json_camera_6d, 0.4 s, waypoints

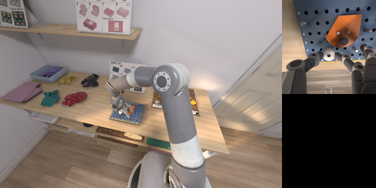R -175 143 801, 0 69 72, 95 23 -22, 29, tips 0 -27 176, 30 96 176, 0 25 178, -30 95 176. Base. Camera 758, 0 -69 -72
{"arm": {"position": [-0.175, 0.143, 0.801], "rotation": [0.321, -0.686, 0.653, 0.947, 0.232, -0.221], "gripper": 0.029, "thumb": [0.000, -0.027, 0.176], "index": [0.030, 0.096, 0.176], "middle": [0.000, 0.025, 0.178], "ring": [-0.030, 0.095, 0.176]}, "base": [0.000, 0.000, 0.000]}

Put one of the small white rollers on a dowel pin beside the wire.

{"arm": {"position": [-0.174, 0.144, 0.802], "rotation": [0.321, -0.685, 0.654, 0.947, 0.236, -0.217], "gripper": 0.014, "thumb": [0.000, -0.018, 0.173], "index": [0.030, 0.096, 0.176], "middle": [0.000, 0.011, 0.173], "ring": [-0.030, 0.095, 0.176]}, "base": [0.000, 0.000, 0.000]}
